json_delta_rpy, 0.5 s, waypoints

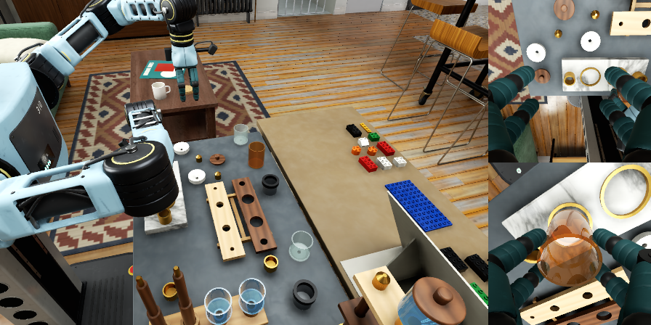R 330 41 118, 0 -1 -100, 50 87 0, 42, tips 19 -29 131, 19 29 131, -19 29 131, -19 -29 131. L 453 202 310, 0 0 -100, 0 -100 0, 64, tips 19 40 131, 19 -40 131, -19 -40 131, -19 40 131. Base. Camera 408 -603 731, 20 72 -67, 97 -25 2

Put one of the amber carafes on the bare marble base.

{"right": {"position": {"x": 0.5, "y": 0.9, "z": -4.4}, "rotation": {"roll": 0.5, "pitch": -0.7, "yaw": 0.0}, "grip": 0.24, "thumb": {"thumb_x": -0.3, "thumb_y": 6.0, "thumb_z": -1.0}, "index": {"index_x": 0.0, "index_y": -11.4, "index_z": -2.2}, "middle": {"middle_x": 0.0, "middle_y": -10.1, "middle_z": -2.0}, "ring": {"ring_x": 0.0, "ring_y": 11.0, "ring_z": -2.7}}, "left": {"position": {"x": -0.2, "y": -0.3, "z": 0.2}, "thumb": {"thumb_x": 0.0, "thumb_y": 0.3, "thumb_z": -0.4}, "index": {"index_x": 0.0, "index_y": -0.5, "index_z": 0.0}, "middle": {"middle_x": 0.0, "middle_y": -0.5, "middle_z": 0.0}, "ring": {"ring_x": 0.0, "ring_y": 0.7, "ring_z": 0.0}}}
